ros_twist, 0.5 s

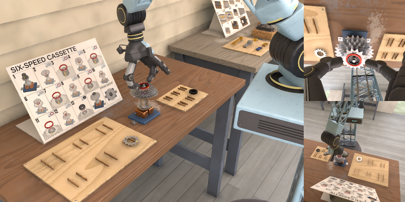R 582 51 142, -19 3 -98, -15 -99 0, 54, tips 0 -40 159, 30 123 158, 0 37 161, -30 124 157. Camera 19 995 693, 42 -76 -50, -87 -49 0

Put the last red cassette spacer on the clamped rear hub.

twist: {linear: {x: -0.001, y: 0.000, z: 0.053}, angular: {x: 0.00, y: 0.00, z: 0.00}}
gripper: {position: 0.048}
thumb: {thumb_x: 0.000, thumb_y: 0.007, thumb_z: -0.004}
index: {index_x: 0.000, index_y: 0.000, index_z: 0.000}
middle: {middle_x: 0.000, middle_y: 0.001, middle_z: 0.001}
ring: {ring_x: 0.000, ring_y: 0.000, ring_z: 0.000}
